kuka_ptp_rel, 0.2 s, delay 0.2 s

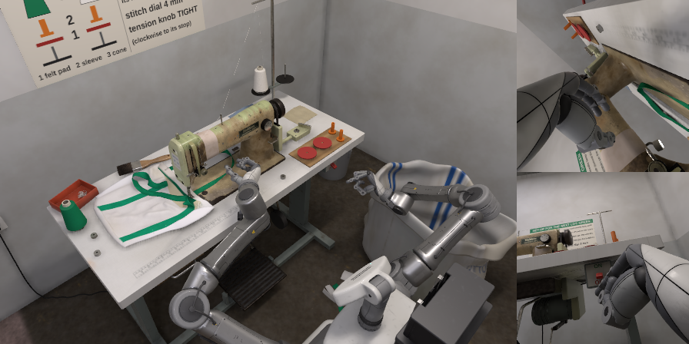R joints 39 130 -74 114 -92 -57 -117, 486 -483 636, 77 60 -21, 52 -41 75, 0, tips 23 48 86, 19 52 134, 7 47 80, -11 44 71. L joints 113 55 -66 110 53 -51 -28, 664 -15 902, 100 0 -1, 0 98 20, 37, tips 14 -23 134, 26 -77 135, 6 -77 135, -10 -43 71. Torso joints 100. Base. Camera -171 599 1776, 57 -49 -66, -68 -73 -4

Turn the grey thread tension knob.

L: PTP_REL {A1 -1.88, A2 2.86, A3 0.13, A4 -0.50, A5 1.99, A6 3.03, A7 -3.34}
L: GRIP(36.0)
